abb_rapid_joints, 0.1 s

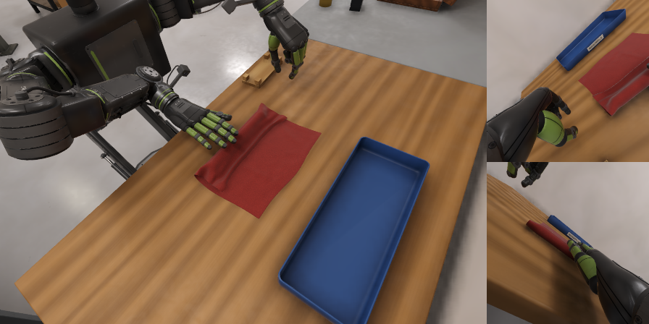R joints 107 17 -113 134 -148 100 -58, 431 -23 857, 48 1 -88, 88 0 48, 30, tips 56 104 75, 26 143 97, 5 153 102, -18 145 98, -40 123 85. L joints 99 50 -73 108 74 -89 51, 506 196 964, 0 0 -100, -100 9 0, 14, tips 15 -26 124, 15 -68 125, 6 -43 74, -10 -40 66, -22 -40 59. Torso joints 255. Base. Camera 802 -306 1376, -41 42 -81, 79 61 -8
T_ROB_R: MoveAbsJ [107.3,16.6,-112.7,134.4,-147.7,100.0,-57.5], vmax, fine, tool0;
T_ROB_R: g_MoveTo 29.5;
T_ROB_R: Set_thumb [55.6,103.8,74.8];
T_ROB_R: Set_index [26.4,143.2,97.2];
T_ROB_R: Set_middle [4.7,153.4,101.6];
T_ROB_R: Set_ring [-17.6,144.8,97.7];
T_ROB_R: Set_little [-39.5,122.5,85.4];
T_ROB_L: MoveAbsJ [98.8,49.9,-72.8,108.2,73.5,-88.5,51.3], vmax, fine, tool0;
T_ROB_L: g_MoveTo 14.4;
T_ROB_L: Set_thumb [14.9,-25.9,124.3];
T_ROB_L: Set_index [15.1,-67.7,125.4];
T_ROB_L: Set_middle [6.2,-43.0,74.0];
T_ROB_L: Set_ring [-9.8,-40.4,65.6];
T_ROB_L: Set_little [-21.7,-39.6,59.1];
Set_torso [255.4];
Set_base [0.0,0.0,0.0];

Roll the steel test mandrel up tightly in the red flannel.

T_ROB_R: MoveAbsJ [107.9,14.8,-116.8,133.8,-148.7,98.7,-53.9], vmax, fine, tool0;
T_ROB_R: g_MoveTo 29.4;
T_ROB_R: Set_thumb [55.4,104.2,74.8];
T_ROB_R: Set_index [26.6,142.5,97.9];
T_ROB_R: Set_middle [4.6,153.4,101.5];
T_ROB_R: Set_ring [-17.3,144.9,97.8];
T_ROB_R: Set_little [-39.5,122.2,86.0];
T_ROB_L: MoveAbsJ [98.9,49.9,-72.8,108.1,73.6,-88.6,51.2], vmax, fine, tool0;
T_ROB_L: g_MoveTo 14.7;
T_ROB_L: Set_thumb [15.1,-25.3,124.3];
T_ROB_L: Set_index [14.9,-68.0,124.7];
T_ROB_L: Set_middle [6.1,-43.4,73.6];
T_ROB_L: Set_ring [-9.8,-40.5,65.1];
T_ROB_L: Set_little [-21.6,-39.6,59.1];
Set_torso [254.5];
Set_base [0.1,0.0,0.0];
